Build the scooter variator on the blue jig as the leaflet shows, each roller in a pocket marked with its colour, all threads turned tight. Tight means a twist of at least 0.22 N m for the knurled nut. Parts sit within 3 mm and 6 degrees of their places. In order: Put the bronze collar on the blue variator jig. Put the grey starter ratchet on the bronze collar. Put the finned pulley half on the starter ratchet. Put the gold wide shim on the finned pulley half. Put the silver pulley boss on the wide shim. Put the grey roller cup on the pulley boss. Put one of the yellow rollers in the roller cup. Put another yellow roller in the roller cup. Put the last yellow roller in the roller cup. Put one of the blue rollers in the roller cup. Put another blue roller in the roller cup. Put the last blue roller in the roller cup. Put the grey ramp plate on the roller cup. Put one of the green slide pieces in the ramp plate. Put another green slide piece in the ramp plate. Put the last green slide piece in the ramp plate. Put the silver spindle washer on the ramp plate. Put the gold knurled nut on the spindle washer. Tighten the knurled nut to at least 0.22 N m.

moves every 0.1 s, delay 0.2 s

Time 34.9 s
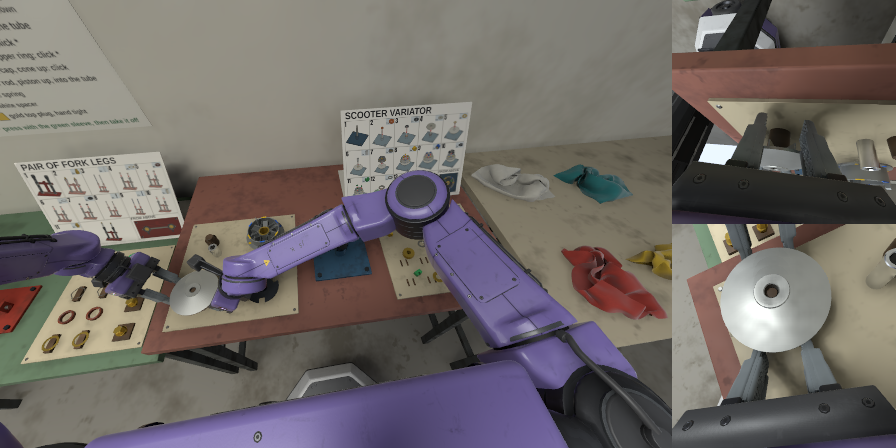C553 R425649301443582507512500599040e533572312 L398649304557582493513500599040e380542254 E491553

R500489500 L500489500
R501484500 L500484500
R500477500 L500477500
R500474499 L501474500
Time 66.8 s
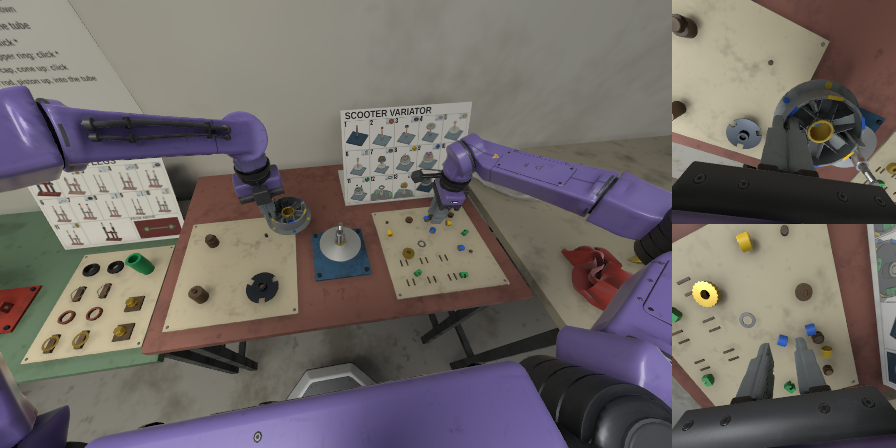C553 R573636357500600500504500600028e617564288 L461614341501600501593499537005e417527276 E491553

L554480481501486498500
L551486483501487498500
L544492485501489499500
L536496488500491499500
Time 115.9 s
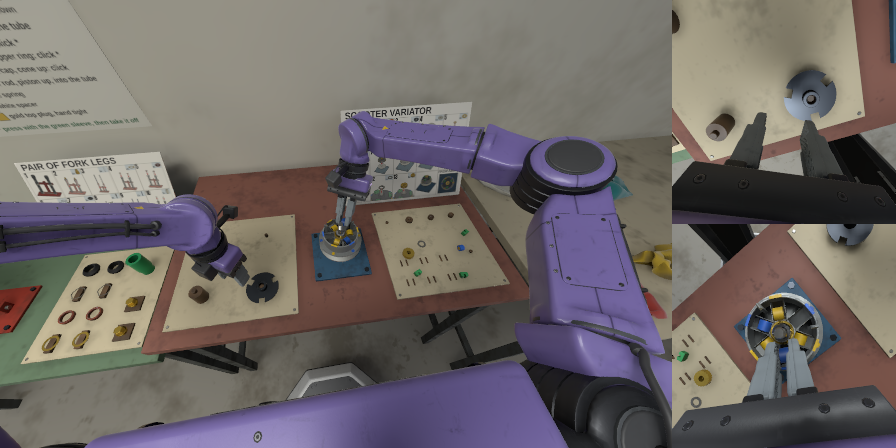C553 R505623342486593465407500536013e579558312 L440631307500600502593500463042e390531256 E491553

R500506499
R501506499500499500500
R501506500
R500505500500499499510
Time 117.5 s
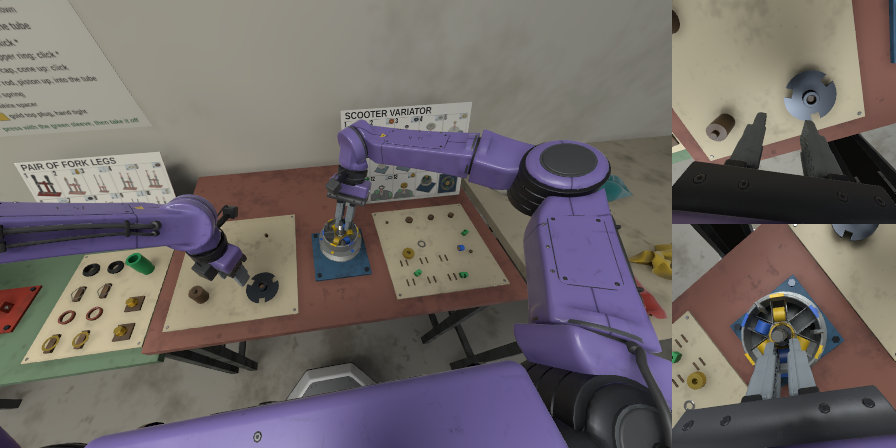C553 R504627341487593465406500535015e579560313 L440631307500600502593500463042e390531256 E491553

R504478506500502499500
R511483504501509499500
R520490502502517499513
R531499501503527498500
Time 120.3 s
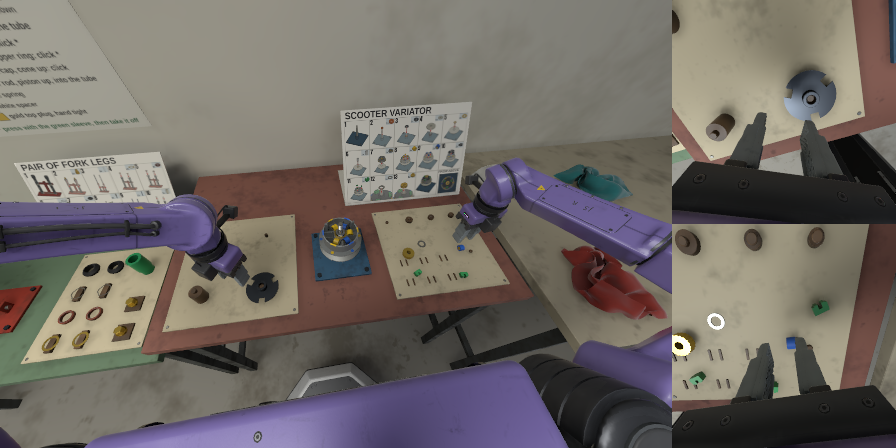C553 R592641342500600501596500527028e629573268 L440631307500600502593500463042e390531256 E491553

hold
R500500500500500500500
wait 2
R500507500500501500500
R499513500500502500500
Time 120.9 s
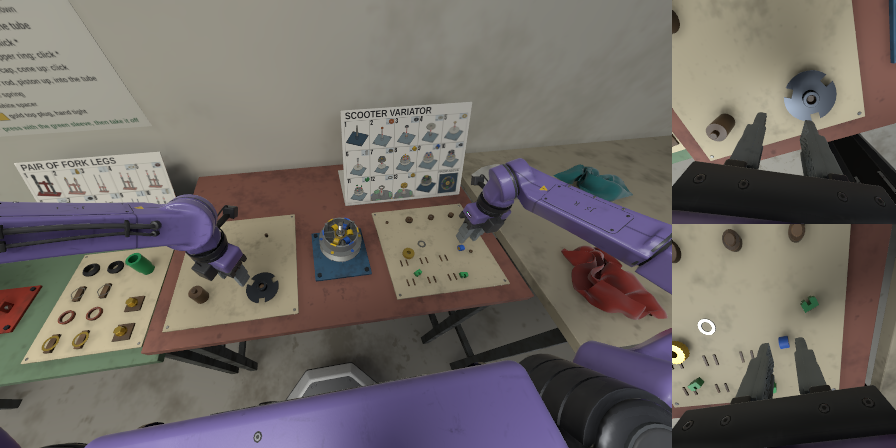C553 R594641342500600500598500520028e629574267 L440631307500600502593500463042e390531256 E491553

R499520500500503500500
R499521501501503500500
R500516501
R500509500
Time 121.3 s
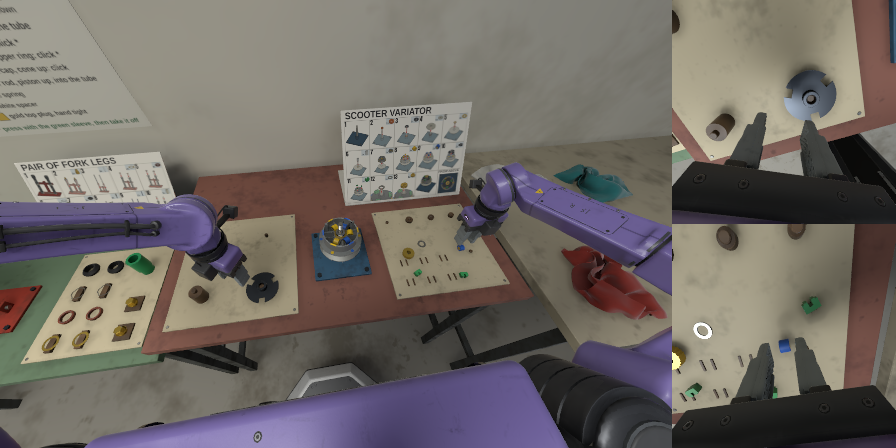C553 R593645342500600500598500518028e629574268 L440631307500600502593500463042e390531256 E491553

hold
hold
hold
R500500500500500500472
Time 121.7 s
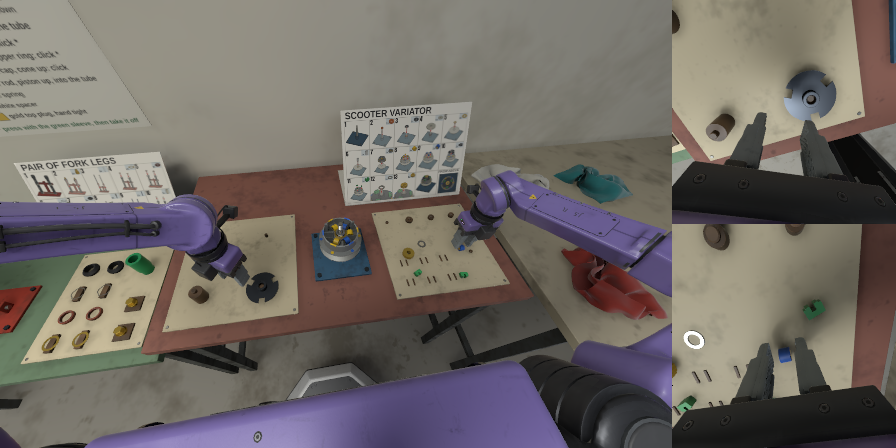C553 R593649342500600500599500517028e629574269 L440631307500600502593500463042e390531256 E491553

hold
hold
hold
hold
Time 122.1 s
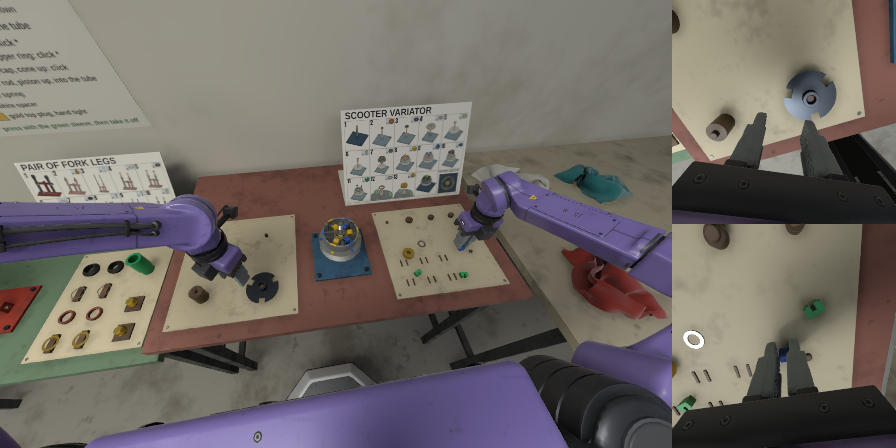C553 R593649342500600500599500517013e629574268 L440631307500600502593500463042e390531256 E491553

hold
R499487500
R497475500500501500500
R488467500501506501500
R475469499502512501500
R459473499504519500500
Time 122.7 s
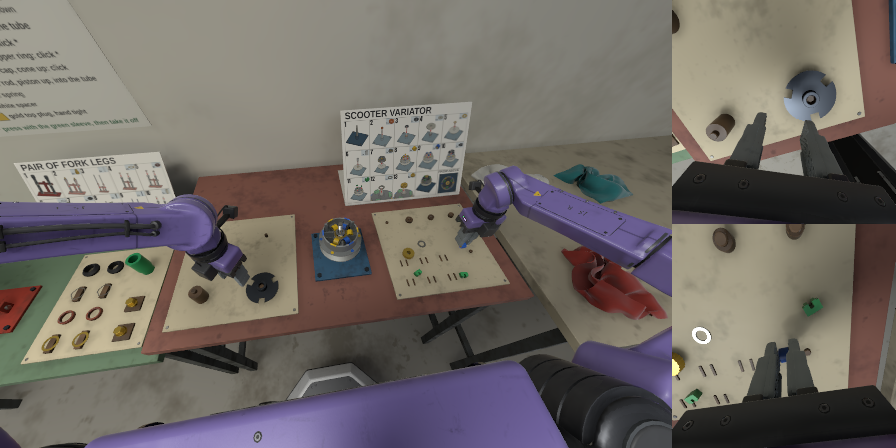C553 R593644342500600501599500516013e629574268 L440631307500600501593500463042e390531256 E491553

R448475499505524500500
R441476498506527499500
R439477497507528499500e486486528
R439477497507528499500e481484533
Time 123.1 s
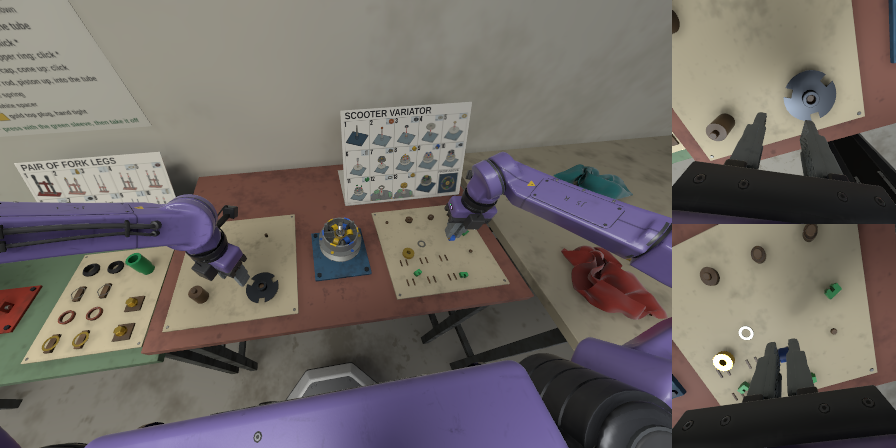C553 R579635342501600506600500493013e628571270 L440631307500600501593500463042e390531256 E491553

R441478497506529499500e477482536
R441477498506529498500e471479540
R441477497506529497500
R441477497506528496500
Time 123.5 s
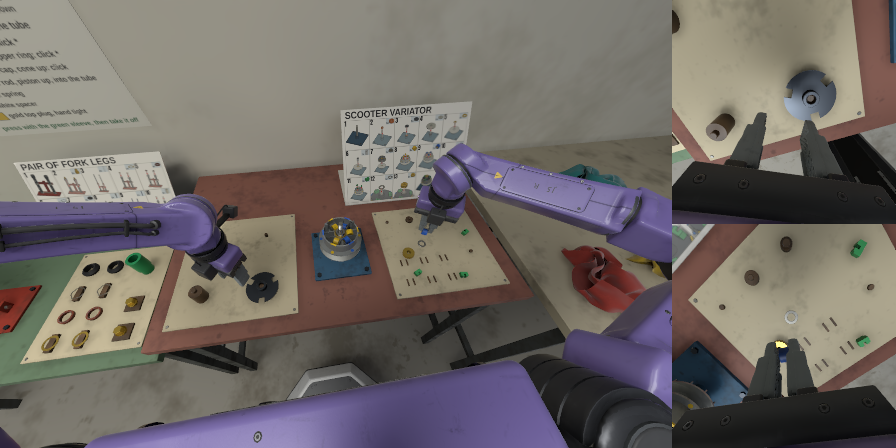C553 R558626341506599513591500459013e622565281 L440631307500600502593500463042e390531256 E491553

R441477496505528496500
R441477496505528496500
R441477496505529496500
R442477496504529495500
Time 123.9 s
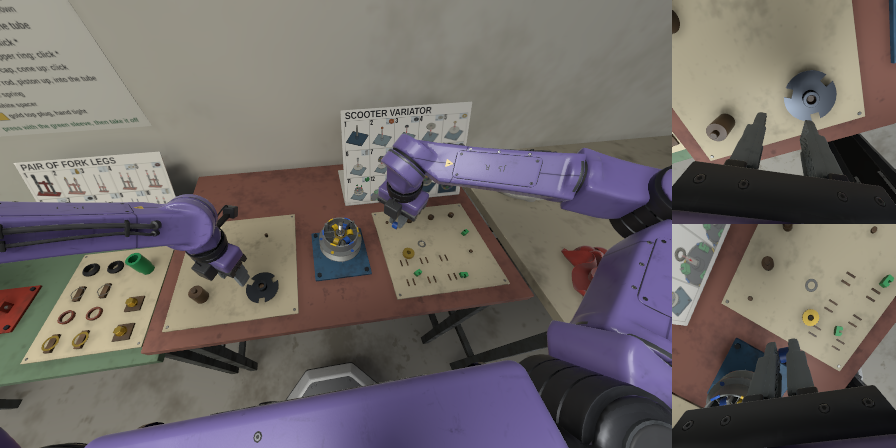C553 R537618340516597516572499431013e608557296 L440631307500600502593500463042e390531256 E491553

R442478495504529495500
R441482495503529494500
R441487494503528494500
R446497494502526494500
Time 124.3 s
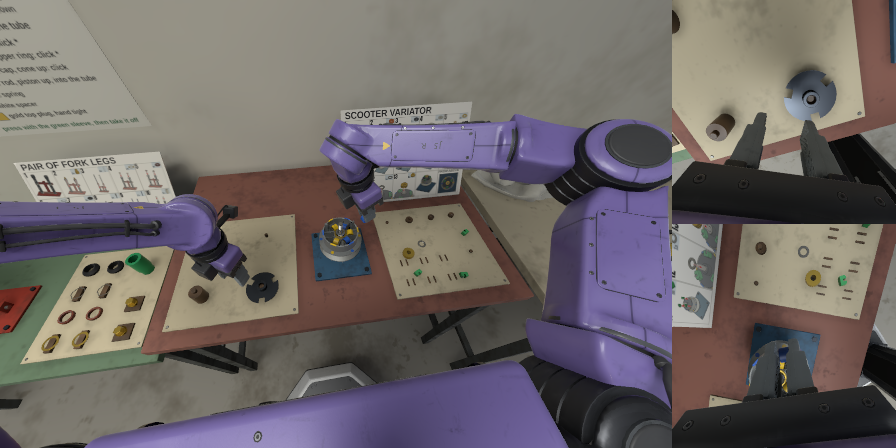C553 R517610338527595513543500410013e585550307 L440631307500600502593500463042e390531256 E491553

R454507495502521496500
R472521497501514498500
R487531499
R499531500
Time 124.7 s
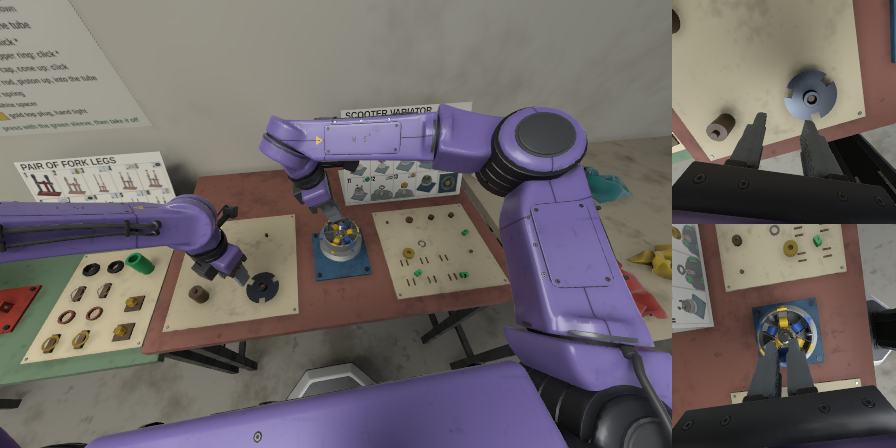C553 R498610336537593505514500401013e561548312 L441631307500600502593500463042e390531256 E491553

R502524500
R501513500
hold
hold
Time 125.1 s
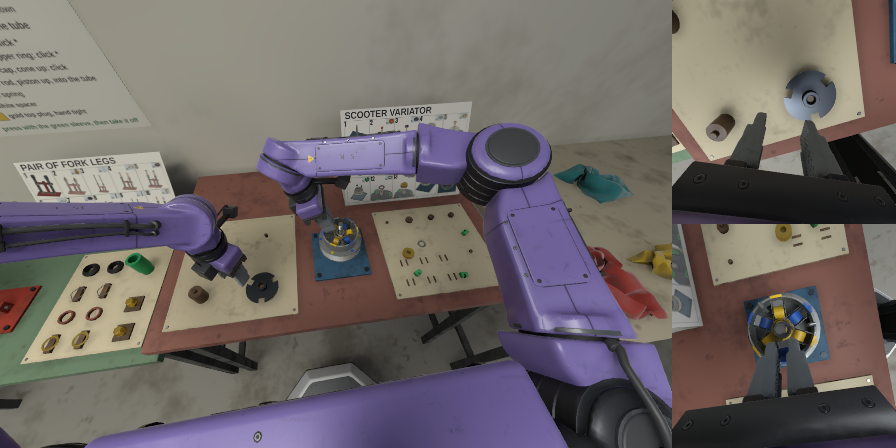C553 R496619336537593504511500401013e556554314 L440631307500600502593500463042e390531256 E491553

hold
hold
R501500500
R502501500
R502502500500500499500
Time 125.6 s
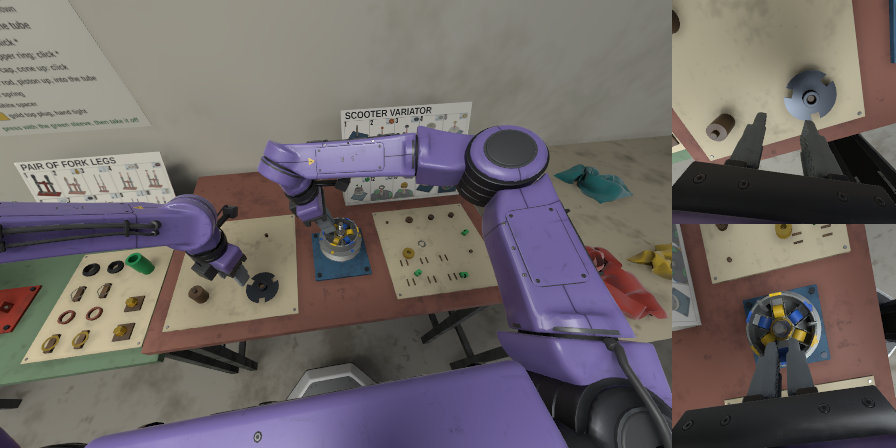C553 R496620336537593504511500401013e557555314 L440631307500600502593500463042e390531256 E491553

R503504500
R503505500
R503506500
R503506501
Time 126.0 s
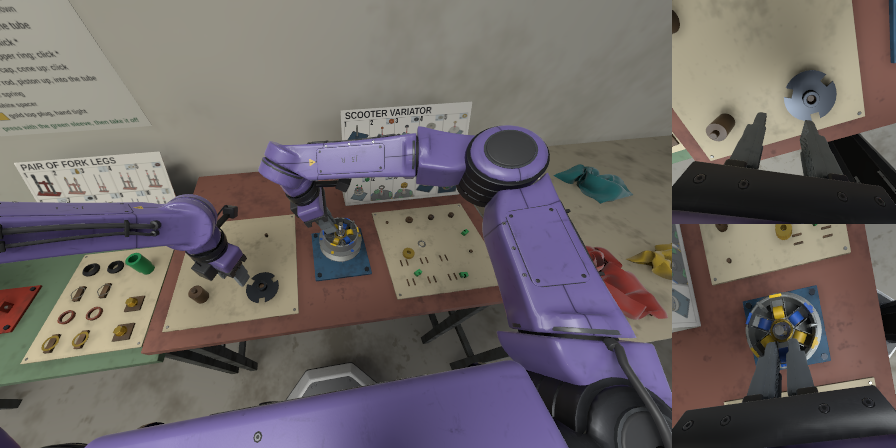C553 R497621336537593504511500401013e557555314 L440631307500600502593500463042e390531256 E491553

R502506501
R502506501
R501506500
R501506500
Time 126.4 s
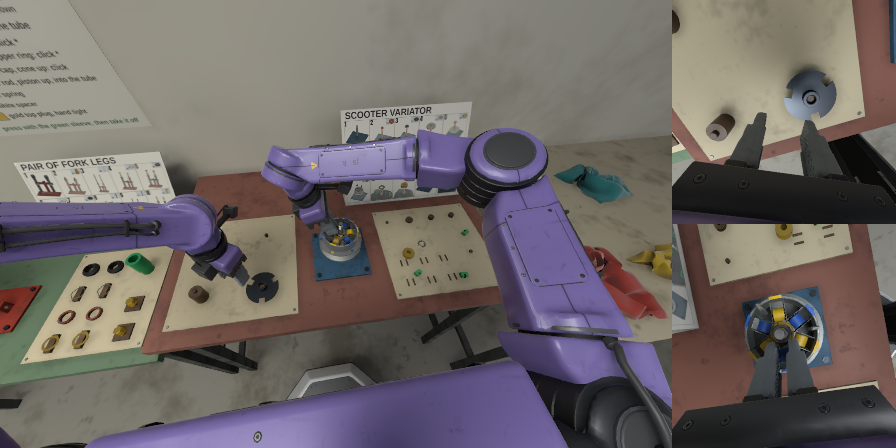C553 R498623336538593504511500401013e558557314 L440631307500600502593500463042e390531256 E491553

R500506500500499500500
R500505500500497500500
R500504499500495500500
R500503499500495500510
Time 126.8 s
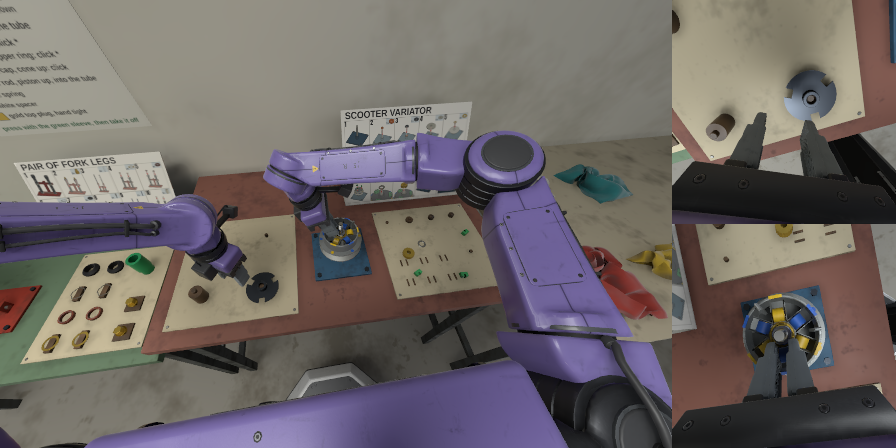C553 R498625336538593504511500401013e558558315 L440631307500600502593500463042e390531256 E491553

R501502499
hold
hold
hold
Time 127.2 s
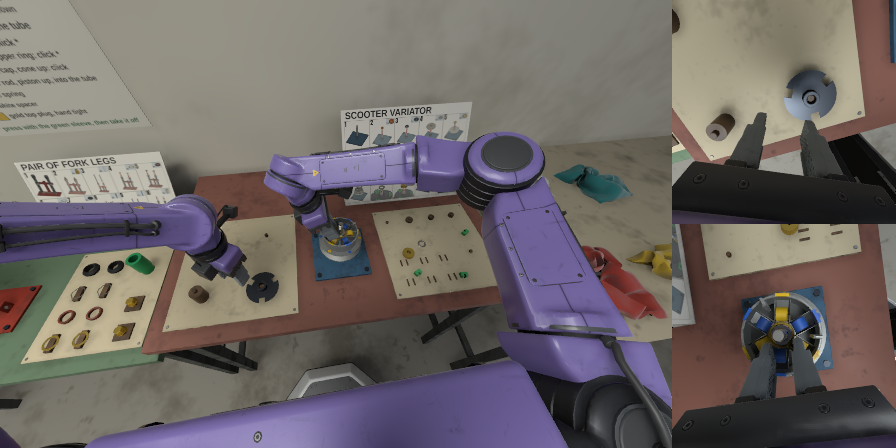C553 R498626336537593507517500401023e558558315 L440631307500600502593500463042e390531256 E491553

R500500500500500500492
hold
hold
hold
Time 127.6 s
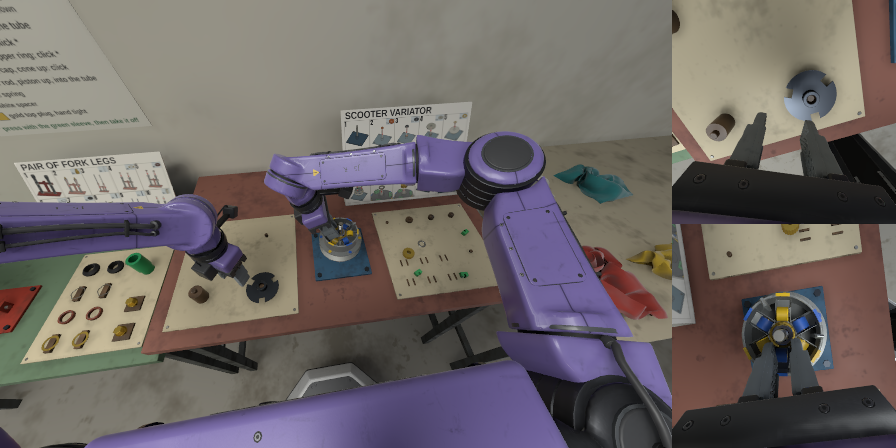C553 R498626336537593507517500401015e558558315 L440631307500600502593500463042e390531256 E491553

hold
R498494499 L502500500500502500500
R495486499 L504501500500505500500
R493475499 L508503501500510500500
R495469498500498500500 L511505502500514500500
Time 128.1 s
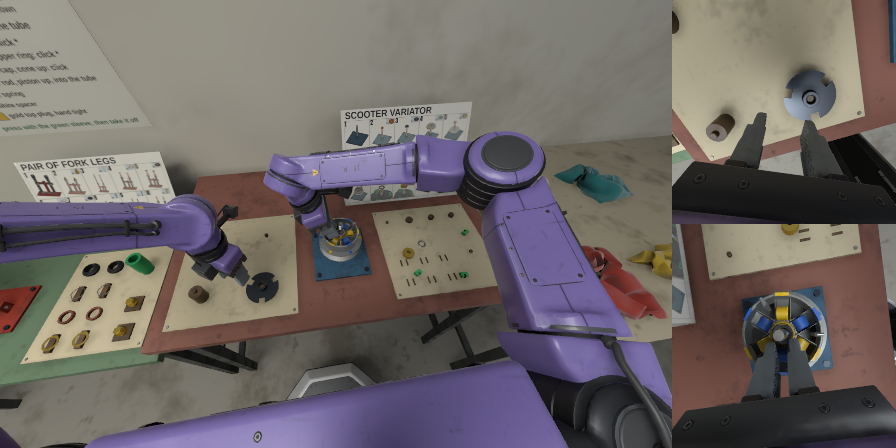C553 R498625336537593507517500401015e558558315 L441631307500600502592500462042e390531256 E491553

R508470497499490502500 L515506502500518500500
R524475496498480504518 L516506502500519500500
R539485495498471506500 L518506502500520500500
R547493493497465507500 L518506502501520501500
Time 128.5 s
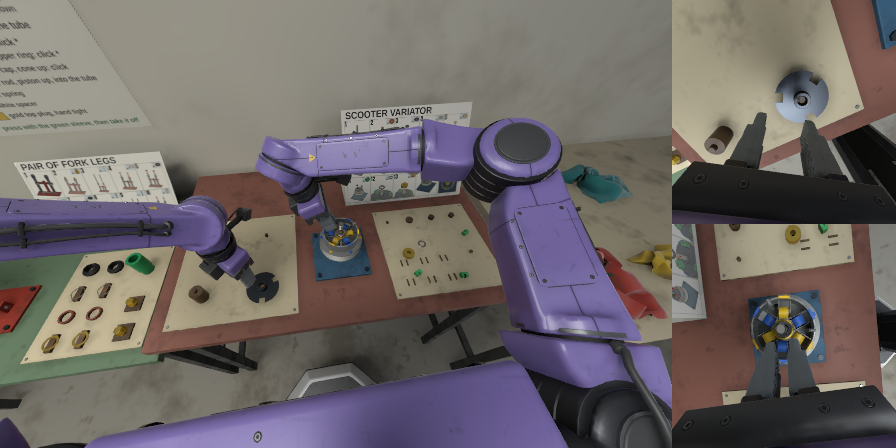C553 R498615335536593509523500403017e558552313 L445633307500600501584500446042e392532260 E491553

R551503491496462506500 L517506502501519500500
R551510491495461506500 L514505502500517500500
R551517490494461505500 L509504502500512500500
R550521490494461504500 L506503501500508500500
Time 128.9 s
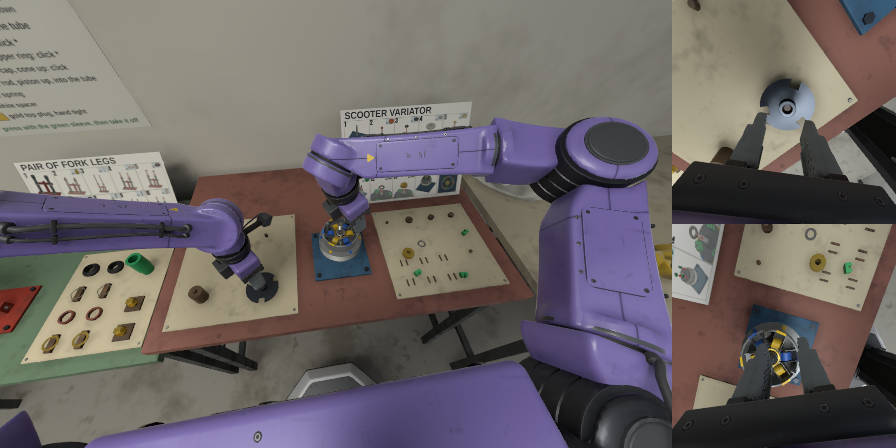C553 R514613333522596518561500421033e580550309 L450635308500600502569501428042e393534265 E491553

R551523490493461504500
R551523489493461503500
R551523488492461502500
R551522488492461501500
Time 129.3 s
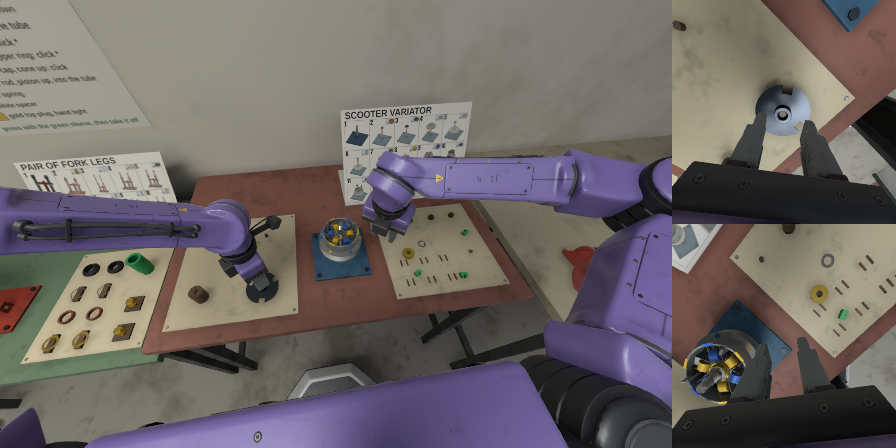C553 R532621330508598518591500458033e605556298 L453636309500600502562501422042e395535267 E491553

R552523488492461500500
R552522488492461500500
R550522489493463499500
R546519490494466498500
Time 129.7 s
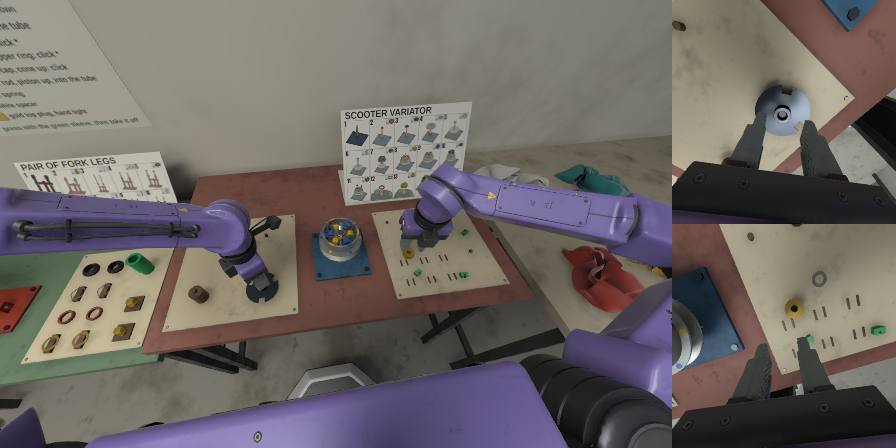C553 R550629326499599510600500504033e622565282 L453636309500600502562501422042e395535267 E491553

R539516492495472497500
R531513493496477497500 L500500500
R522509495497484498500
R514506497498490498500
